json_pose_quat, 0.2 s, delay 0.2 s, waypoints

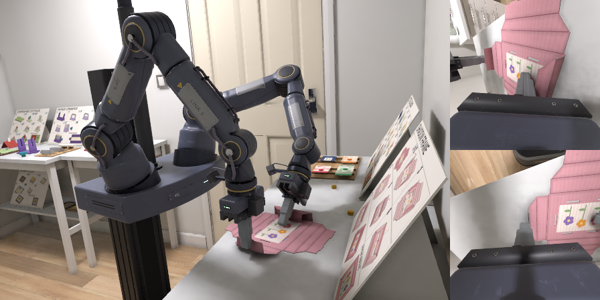R 485 -173 835, 0 0 -100, 2 100 0, 0. L 489 -4 815, -1 -72 -70, 2 70 -72, 0. Base. Camera 899 -747 1216, -60 77 -22, 80 60 -10
{"right": {"position": [0.485, -0.173, 0.835], "rotation": [0.001, -0.010, -1.000, 0.000], "gripper": 0.000}, "left": {"position": [0.489, -0.004, 0.815], "rotation": [0.002, -0.012, -0.921, 0.390], "gripper": 0.000}, "base": [0.000, 0.000, 0.000]}

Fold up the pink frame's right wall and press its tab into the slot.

{"right": {"position": [0.486, -0.141, 0.860], "rotation": [0.001, -0.010, -1.000, -0.001]}, "left": {"position": [0.489, -0.004, 0.803], "rotation": [0.003, -0.010, -0.925, 0.380]}, "base": [0.001, 0.001, 0.000]}
